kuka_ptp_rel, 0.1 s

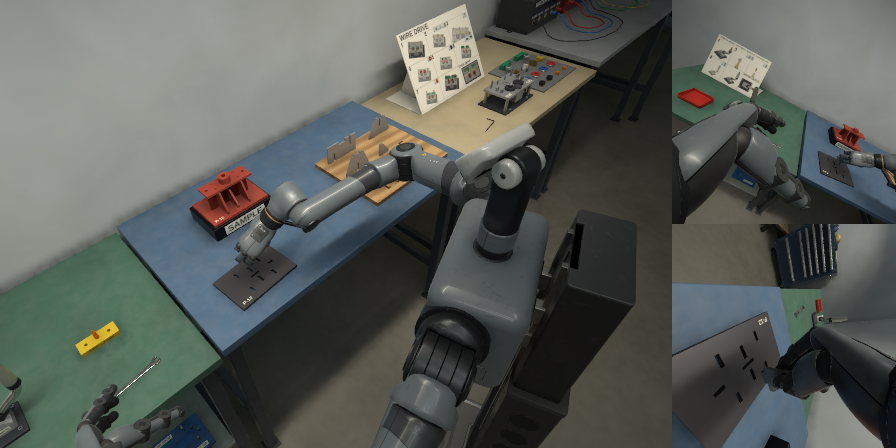R joints 63 46 -64 103 56 -47 -25, 649 3 61, 57 -9 -81, 6 100 -6, 0, tips 19 39 124, 24 57 125, 6 52 123, -14 43 56. L joints 6 65 44 76 -75 94 -158, 459 484 307, 12 -85 -50, -98 -19 9, 96, tips 17 13 122, 29 -106 123, 6 -107 125, -18 -107 121. Torso joints 615. Base. Camera 49 585 954, 34 -62 -70, -90 -44 -4

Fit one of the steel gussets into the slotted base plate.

R: PTP_REL {A1 -0.04, A2 -0.25, A3 -0.28, A4 -0.31, A5 -0.02, A6 -0.05, A7 -0.57}
